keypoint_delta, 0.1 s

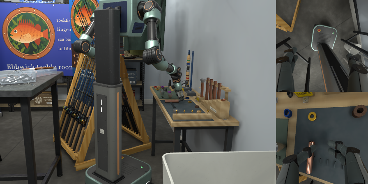R 325 447 1763, 24 93 29, 23 24 -95, 30, tips 0 -24 145, 12 23 146, -12 23 146. L -192 381 1950, 9 97 -20, 85 -19 -50, 126, tips 0 75 145, 12 -74 147, -12 -74 147. Base. Camera 496, 0 22 97, 100 -1 0

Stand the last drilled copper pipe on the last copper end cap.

R484493532481516477476508465t500501500i500500500m500500500 L500500500 B500500500
